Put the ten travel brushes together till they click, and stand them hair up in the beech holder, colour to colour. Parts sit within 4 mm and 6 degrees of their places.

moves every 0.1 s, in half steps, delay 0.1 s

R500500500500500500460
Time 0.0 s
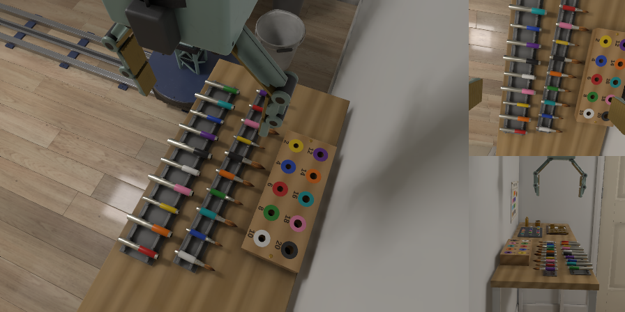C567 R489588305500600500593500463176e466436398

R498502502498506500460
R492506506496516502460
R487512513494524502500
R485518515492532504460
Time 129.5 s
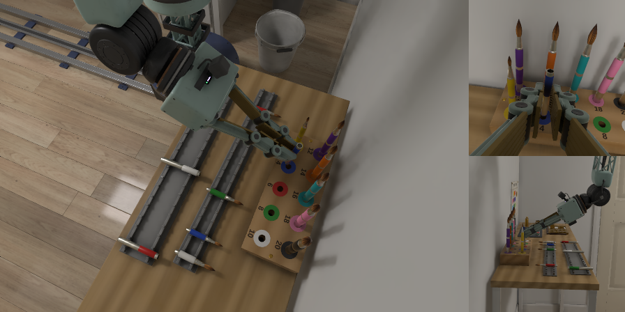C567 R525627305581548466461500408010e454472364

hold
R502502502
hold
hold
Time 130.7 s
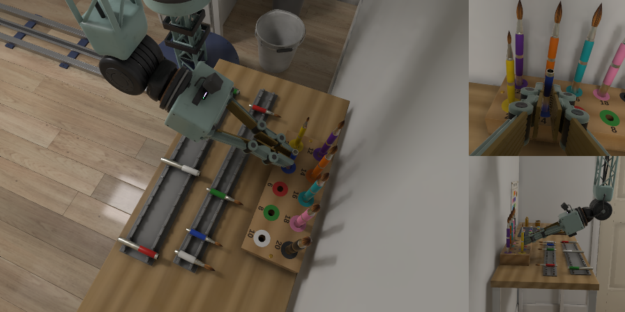C567 R525636306584542465462500408010e453483357

R500524500
R500516500
R500510500
R500504500
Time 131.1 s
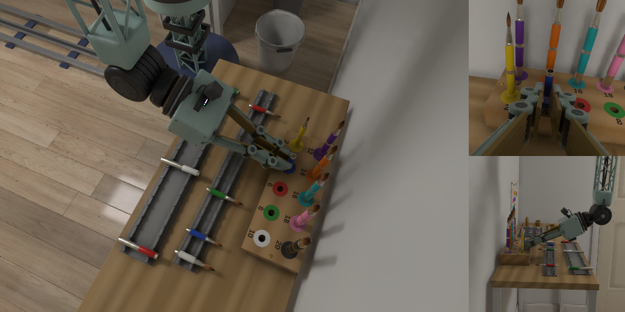C567 R525640306584542465462500408010e453488355

hold
hold
R500500500500500500512
hold
hold
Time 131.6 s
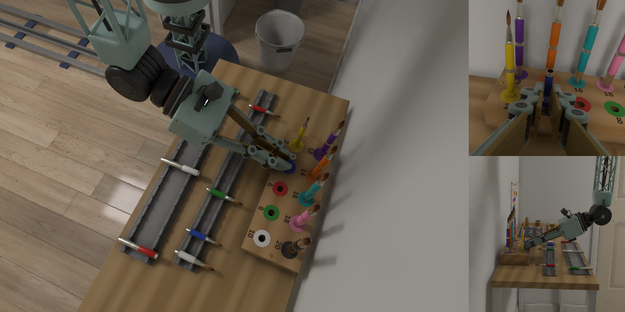C567 R525640306583543465461500408012e453488355

hold
R496500500
R482496503503500510500
R466492506507500520500
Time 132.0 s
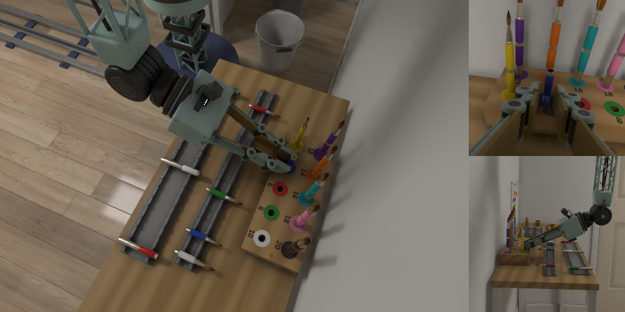C567 R525640306583543465461500408022e453488355

R452488503514500527500
R442488493516500535500
R435484478516500539500
R432482464516502541494
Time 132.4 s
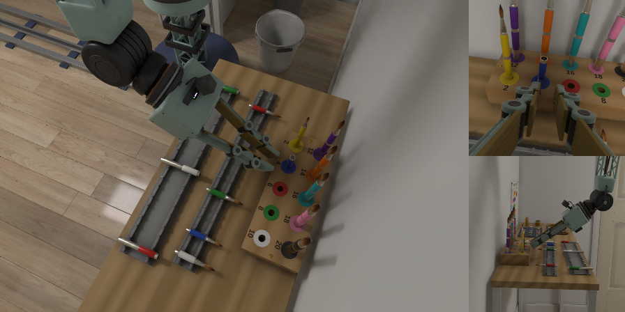C567 R514638305573561470461500408022e450475362

R435486454516502537500
R445486451514502533500
R449492449512502531500
R455494446510502528500
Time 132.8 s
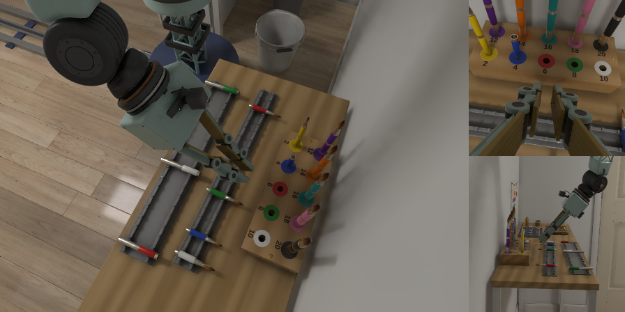C567 R501635296557579477461501408016e450464369

R459494446507502526500
R461496446507502526500
R463498448507502526500
R465502446507502526500
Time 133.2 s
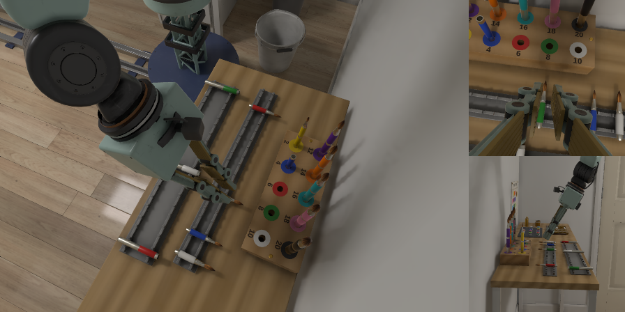C567 R493634286542589483461501408016e451463369

R467504446507502524500
R469504446507502526500
R471510446510502530500
R475516445512502531500
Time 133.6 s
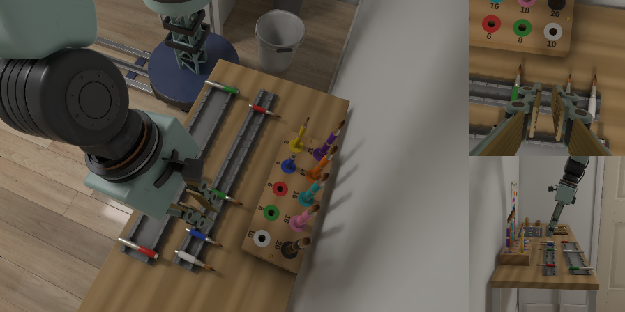C567 R485635274527596490460501408016e454468366

R482520457510502530500
R489522475505502524500
R497516490503502516500
hold
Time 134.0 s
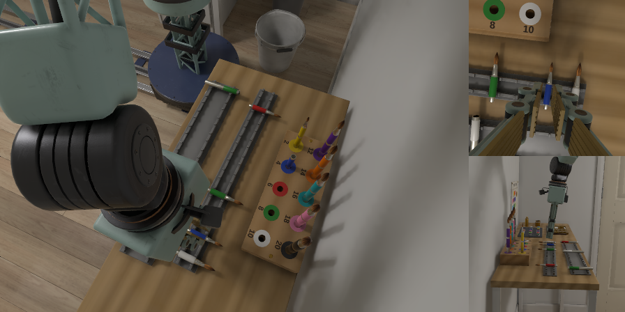C567 R482639267510599497459502409016e460479360

hold
hold
R500518500
R500536500498498500500
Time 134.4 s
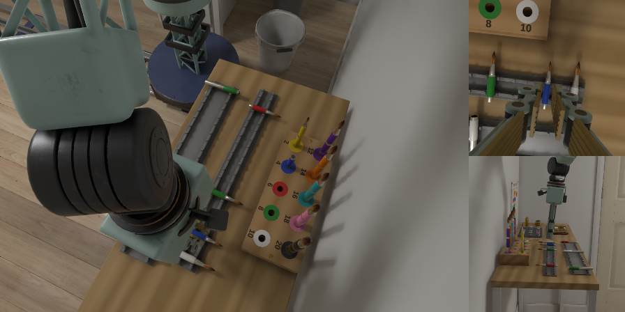C567 R482639266508600497459500409016e462480360

R500542500
R500532500
R500520500
R500516500
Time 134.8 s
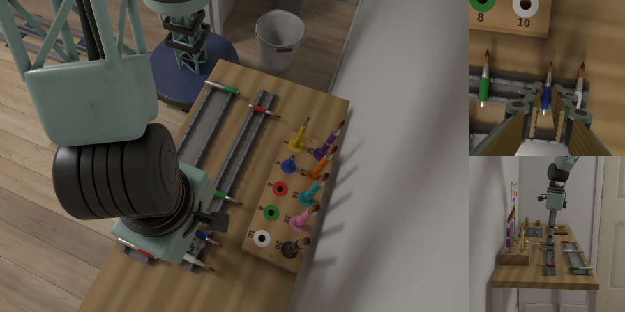C567 R482647267508600496459500409016e462484358

hold
R500504500500500500492
R500504500500500500492
R500504500500500500492
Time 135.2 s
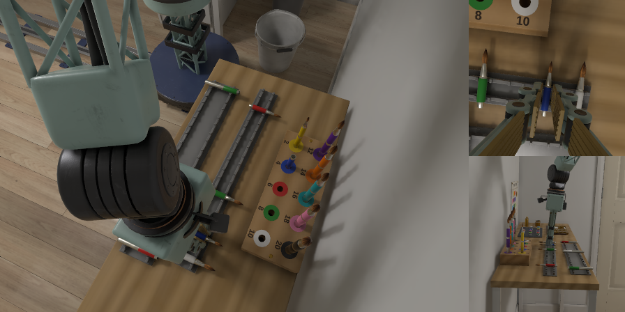C567 R482648267508600496459500409011e462485357

R500504500500500502495
R500504500500500502495
R500504500500500500495
R500500500
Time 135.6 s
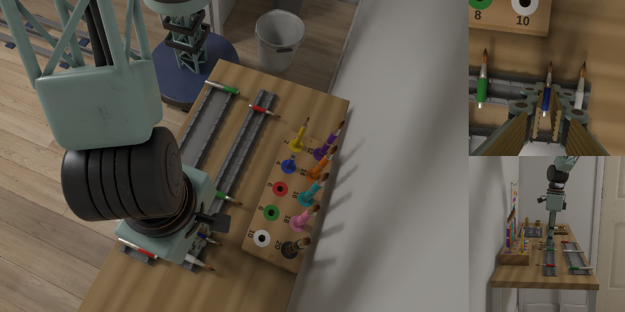C567 R482648267507600496460500409010e462485357

R500490504498500496500
R503476512496500492500
R507460526493500480500
R510454536488500471500
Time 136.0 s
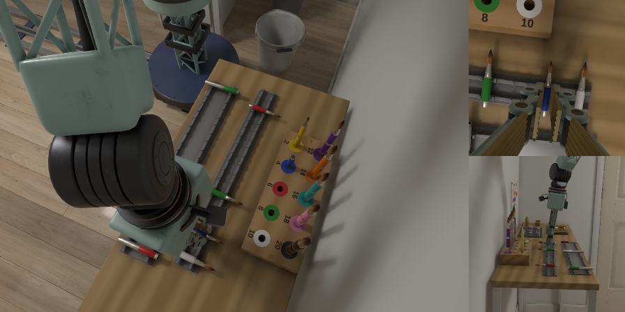C567 R482645268512599494460499409010e461482359

R510456541488500469500
R513462545490498468500
R517468545492498470500
R519470545492498470500
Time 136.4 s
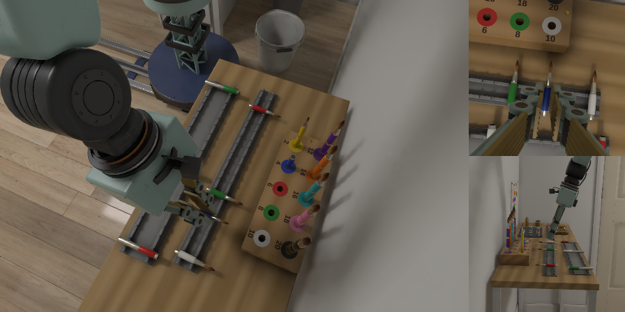C567 R485636277531594485459498409010e453468366

R523472547492498472500
R523472547490498472500
R529472550490498470500
R533472550488498469500
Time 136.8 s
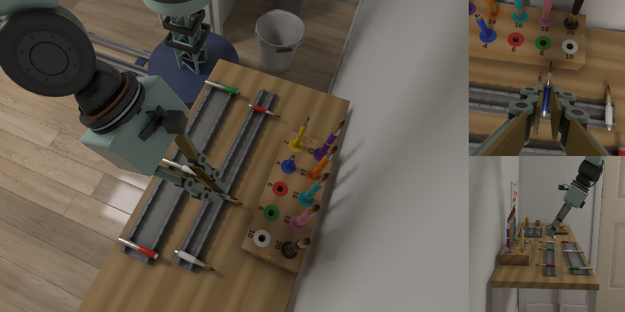C567 R490631287547585478459499409010e447461371

R539470550488498465500
R545470552488498463500
R551472547486496459500
R556474543484496459500
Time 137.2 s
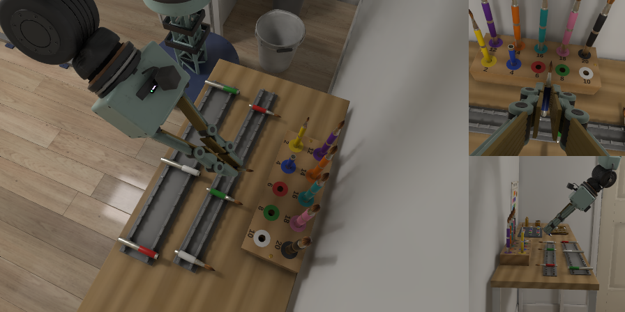C567 R498624298565570470459499409010e443458373

R556478535484496457500
R558480527484496457500
R555484519484496457500
R555490513484496457500
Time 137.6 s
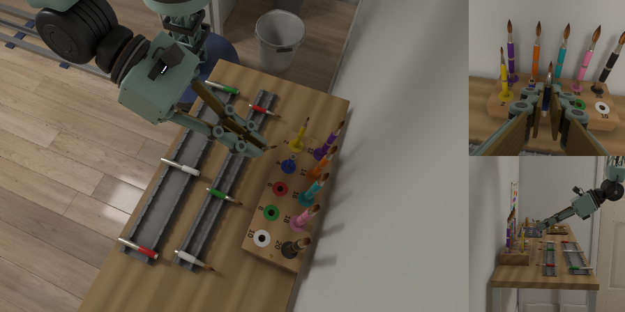C567 R510620305581547464460499408010e441465368

R552496507481498455500
R548500499481498455500
R542504496481498455500
R534510494482500457500
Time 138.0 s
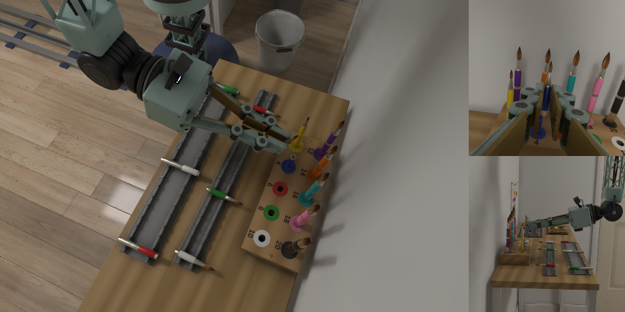C567 R520619306591519462461500408010e443483357

R524514495484500461500
R514516497488500469500
R508514498493500480500
R504508500495502490500
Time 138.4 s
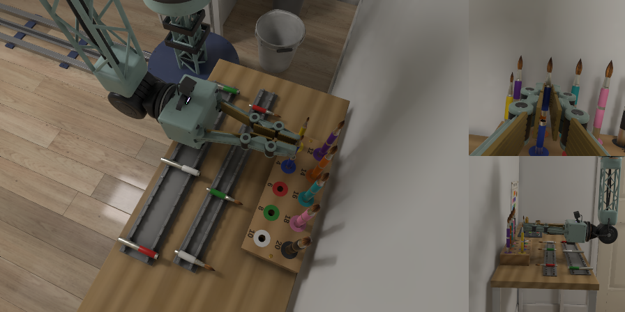C567 R525622306592494462462500407010e446507346

hold
hold
hold
hold
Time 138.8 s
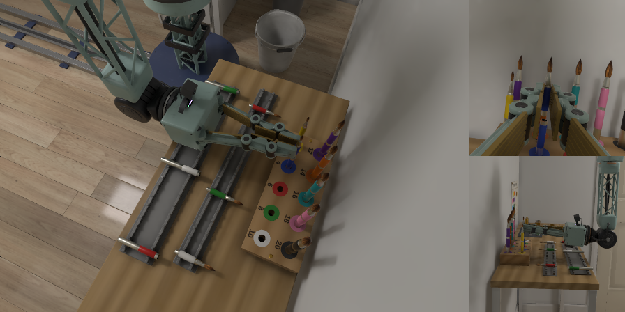C567 R525622306592491461461500408010e447512345

R498504498
R500508496
R500512498
R500514500
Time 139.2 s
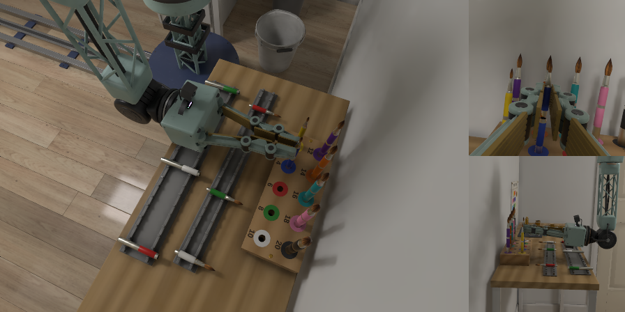C567 R525623305592491462462500408010e447513344

R498514500
R500514500
R500514500
R500514500
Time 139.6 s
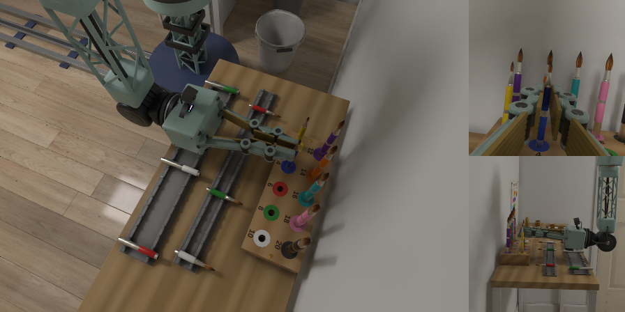C567 R525626305592491462461500408010e447516344

R500510500
hold
hold
R500502500
R500498500
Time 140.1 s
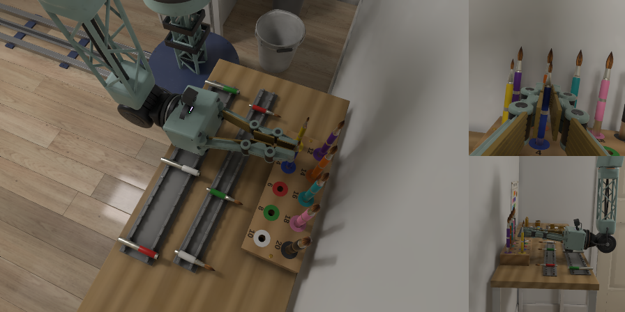C567 R525627305592490462461500408010e447517343

R500494500
R500490500
hold
hold
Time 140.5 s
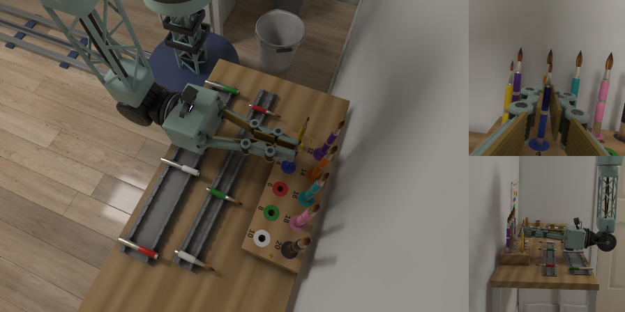C567 R525626305592491461461500408010e447515344

hold
R500506500
R500510500500500500512
R500510500
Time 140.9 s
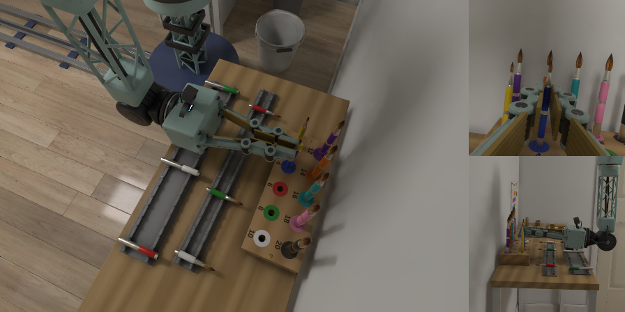C567 R525626305592491462461500408010e447515344

hold
hold
R498498502500500502500
R486496505505500510500
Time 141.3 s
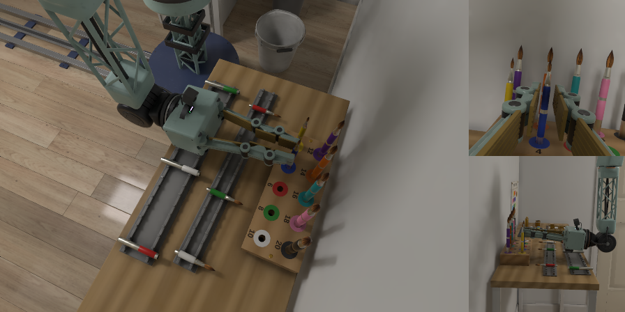C567 R525627305592491462461500408022e447516343

R474494507509500520500
R464488508512498529500
R460490506516498535500
R454488501516498539500
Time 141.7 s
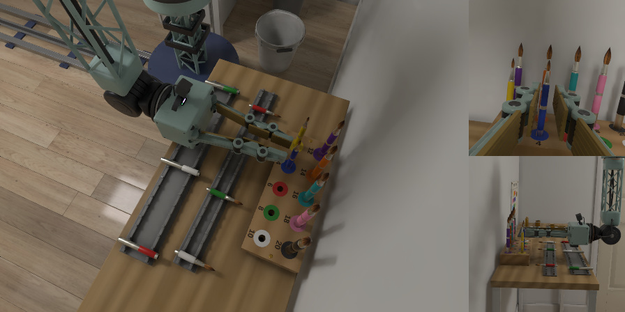C567 R521626306592504461461500408022e443505347

R454488497516498541500
R454490493516498543500
R451492487518500543500
R447494481518500541500
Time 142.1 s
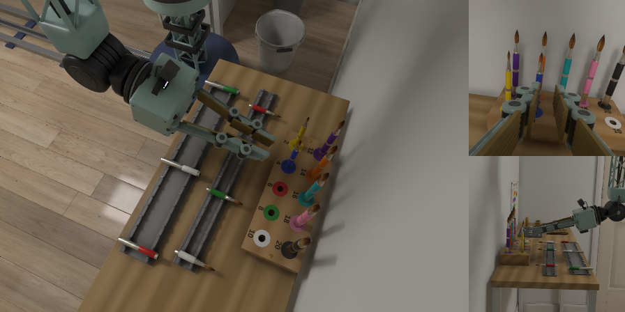C567 R511624306588532464462500408022e437481358

R447494477516500541500
R444496471516500543500
R444498467516500543500
R442500461516500543500
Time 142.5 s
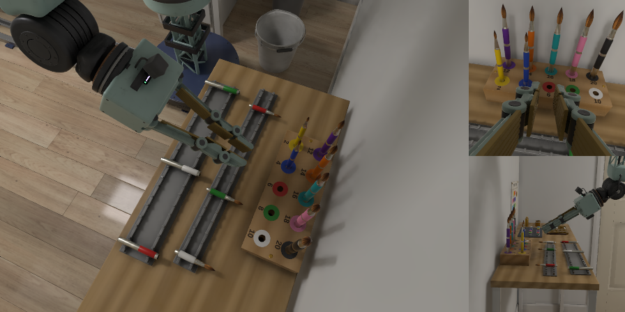C567 R499623302575558469462500408022e437463369

R442502459516500541500
R448504459514502539500
R452506459512502535500
R456506458512502533500
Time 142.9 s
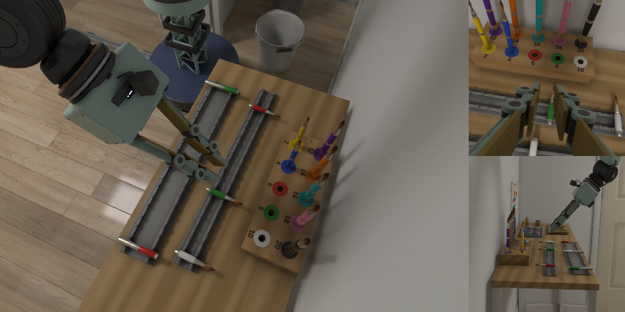C567 R487623294557579478462501407022e439456375

R456508458512500533500
R458510460512500531500
R456512460510502532500
R456514458510502532500
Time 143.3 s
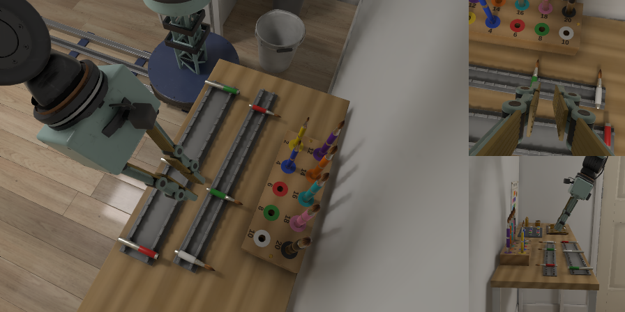C567 R477625285539591485463501407022e443457374

R458516456512500533500
R453522453512500537500
R449524449514500541500
R451526449514500541500
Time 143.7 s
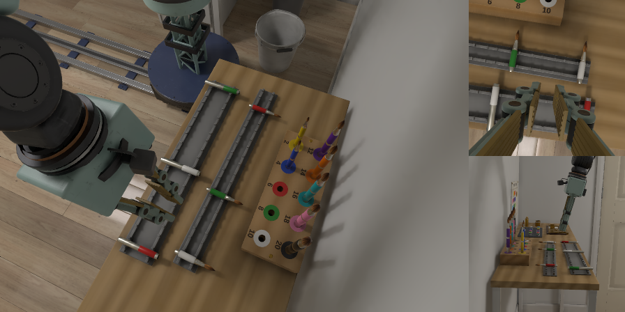C567 R467627276519598494462501407022e447465368

R453528451514500543500
R460530456512500543500
R466530458512500543500
R474532465514500543500
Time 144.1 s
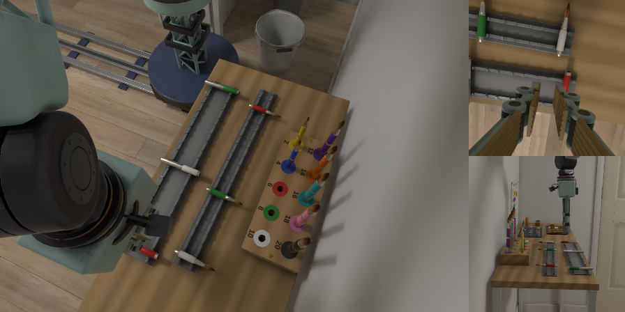C567 R457632266492600505462502407022e455481358

R481530475512500541500
R489528485510500536500
R494522492508500528500
hold
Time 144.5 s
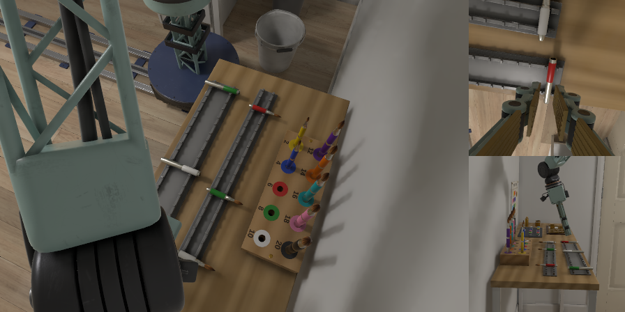C567 R453637259467593515462501408022e464502350

R502508502500498508500
hold
hold
hold
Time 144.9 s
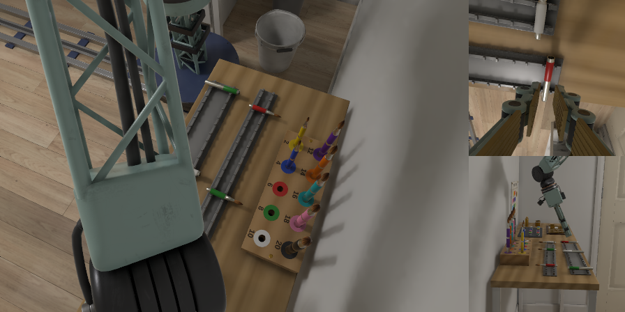C567 R453639259461591516462500407022e468507348

R500502500
R500518500
R498532502
R498538502
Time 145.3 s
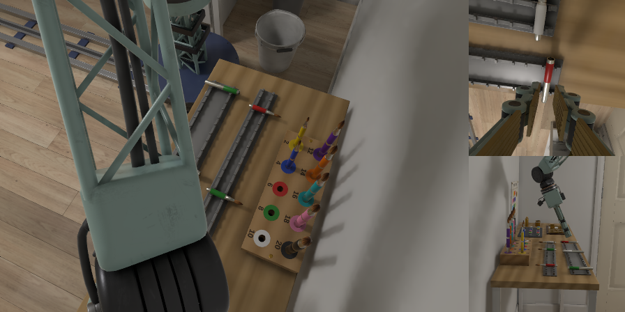C567 R453640259461591516462500407022e468508348

R500532500
R502522498
R500514500
R500506500
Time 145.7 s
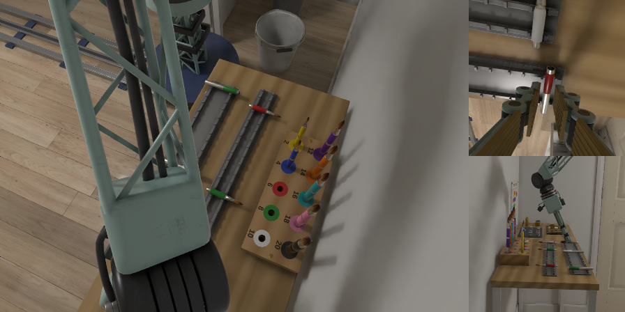C567 R453647259461590516462500407022e468512347

R500502500
hold
R500500500500500500478
hold
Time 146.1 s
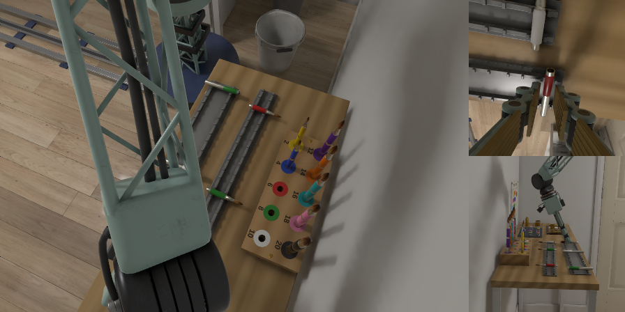C567 R453648259461591516462500407022e468513347

hold
hold
hold
hold
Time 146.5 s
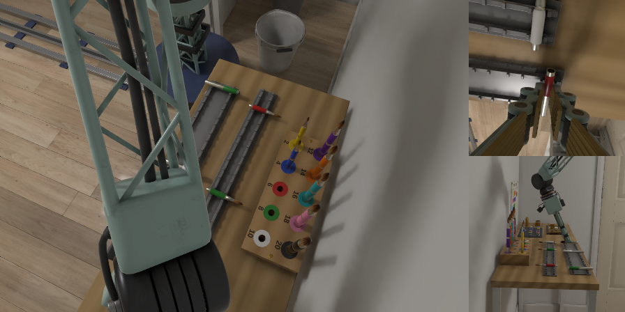C567 R453648259461591516462500407011e468513347

R502492502500500498500
R504480506498500494500
R513466513493500484500
R523456523488500473500
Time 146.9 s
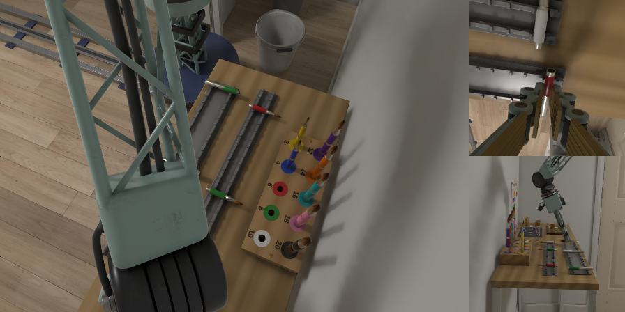C567 R453646260463592515462500407011e468510347

R536450532486502463500
R548452541486502459500
R561456547488500457500
R571460550488500459500
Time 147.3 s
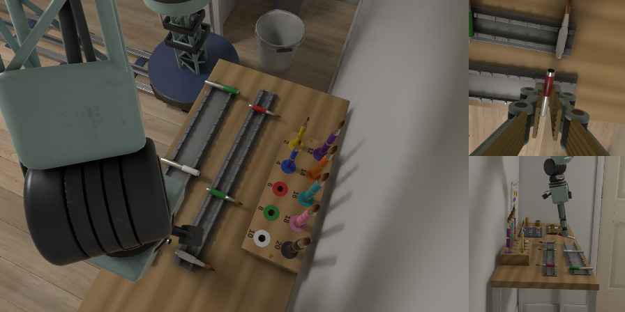C567 R462636267485599504462498407010e462486357

R579464552488500457500
R585468551488500457500
R583474547490500459500
R578480542490500463500
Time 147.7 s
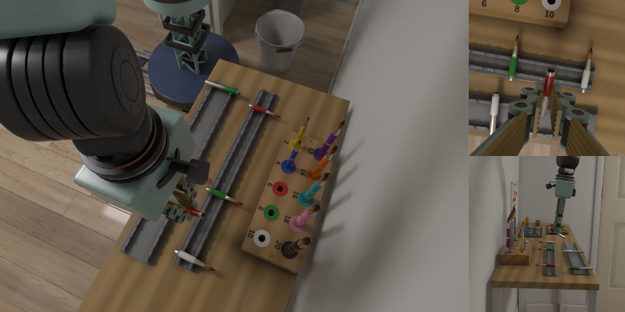C567 R479629278512599493462498408010e458466368

R572484534490500464500
R568486530490500466500
R563488525492498468500
R561490523492498468500
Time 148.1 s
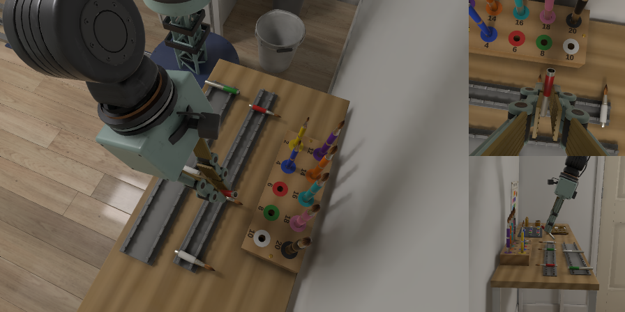C567 R493626286533593485461498408010e457458374

R559492519490498468500
R557492517488500469500
R555496515488500469500
R553498513488498467500
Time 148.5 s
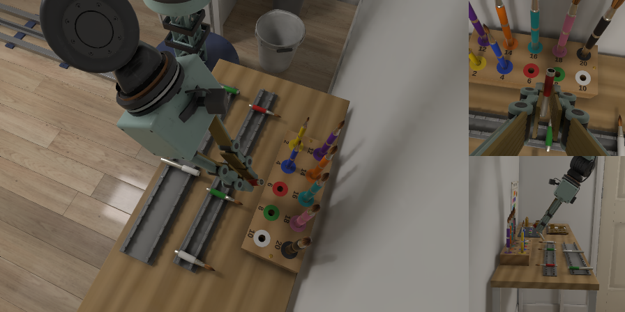C567 R506625290550584478461499408011e455457375

R553498509486498465500
R548502505486500461500
R542506504484500459500
R530510500484498457500
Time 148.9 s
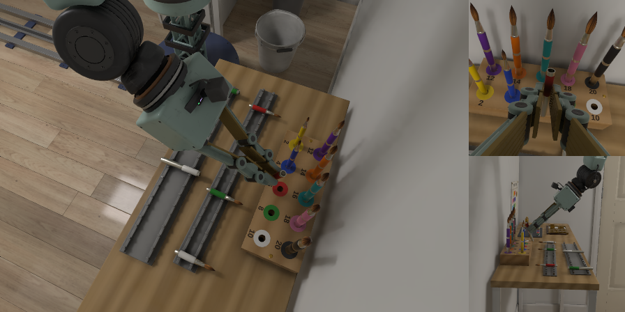C567 R516625292568568471461500408011e454461371

R520512499484498457500
R510516497486500465500
R504516498489500475500
R502510498
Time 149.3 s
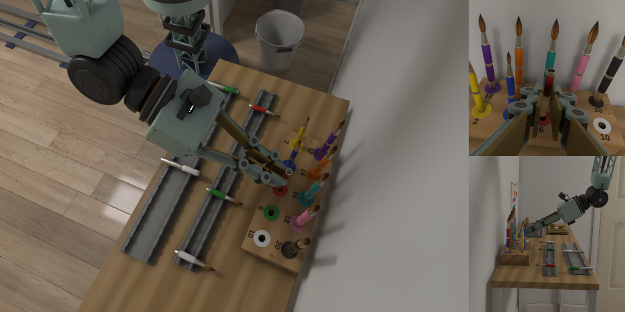C567 R520627292582546466461500408011e449475361

hold
hold
hold
R500508500
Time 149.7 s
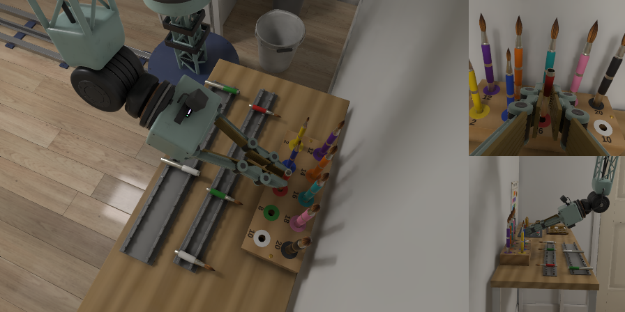C567 R520628292583543465462500408011e448480358

R500516500
R500526500500500498500
R500530500
R500532500
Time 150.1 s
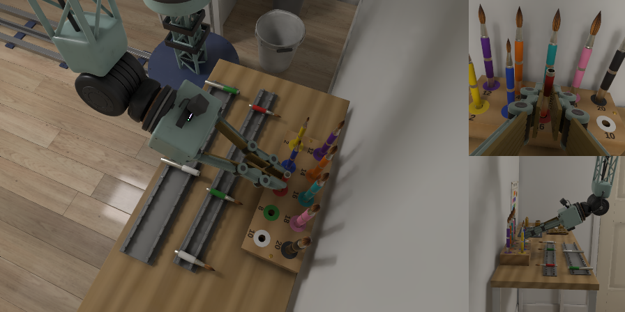C567 R520632292584542465462500408011e448483357

R500534500
R500530500
R500524500
R500516500500502502500
